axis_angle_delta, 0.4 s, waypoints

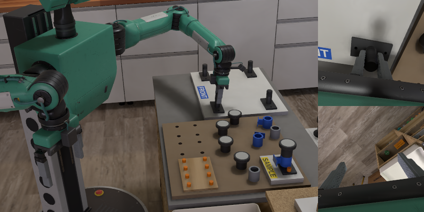R 423 -511 331, 0 0 -100, 0 100 0, 110. L 475 421 65, -8 -6 -99, 52 -85 1, 24. Base. Camera 1037 -1128 942, -42 77 -48, 89 46 -5

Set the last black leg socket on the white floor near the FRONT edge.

right position: 0.0 0.0 0.0
left position: -0.5 -0.3 -0.4; rotation: 0.52 -0.86 -0.01 5.4; gripper: 1.4
base: 0.0 0.0 0.0
